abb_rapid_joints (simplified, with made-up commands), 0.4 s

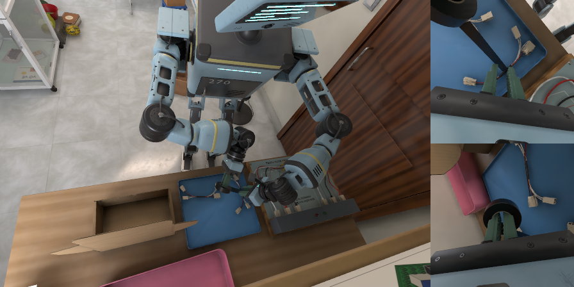R joints 110 11 -105 106 38 -101 16, 528 -47 111, 69 -28 -66, -69 2 -73, 6. L joints 109 20 -102 72 -65 71 -92, 526 55 54, -29 -34 -90, -70 71 -4, 18. Torso joints 414. Base. Camera 772 -244 860, -50 21 -84, 8 98 19
T_ROB_R: MoveAbsJ [110.1,11.2,-104.7,106.4,38.0,-101.3,15.9], v10, fine, tool0;
T_ROB_R: g_MoveTo 6.5;
T_ROB_L: MoveAbsJ [109.0,20.4,-101.5,71.7,-64.7,71.3,-92.0], v10, fine, tool0;
T_ROB_L: g_MoveTo 17.9;
Set_torso [414.3];
Set_base [0.0,0.0,0.0];

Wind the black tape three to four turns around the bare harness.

T_ROB_R: MoveAbsJ [110.2,11.2,-104.6,106.4,38.1,-101.4,15.9], v10, fine, tool0;
T_ROB_R: g_MoveTo 30.0;
T_ROB_L: MoveAbsJ [110.6,28.5,-104.3,85.0,-66.1,53.9,-63.5], v150, fine, tool0;
Set_base [0.1,0.1,0.0];
